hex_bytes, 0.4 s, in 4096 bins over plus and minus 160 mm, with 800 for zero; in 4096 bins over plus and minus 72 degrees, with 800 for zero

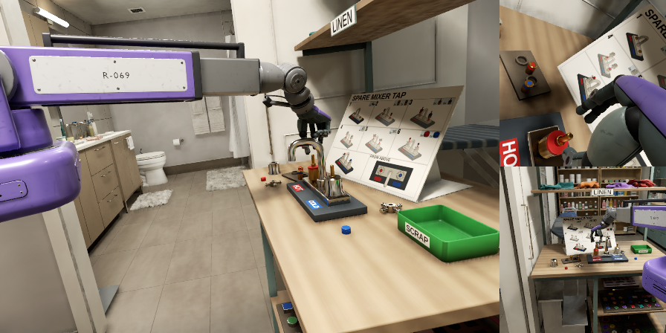R 163 166 873, 1 100 0, 63 0 78, 44, tips 16 20 122, 23 80 123, 6 77 123, -9 31 78, -17 32 69. Base. Camera 304, -3 22 97, 99 13 0

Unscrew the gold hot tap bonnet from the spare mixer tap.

80080080080080080081F7EF7848188067FF7FF7FE84380A80180B8387FA81081C800800800
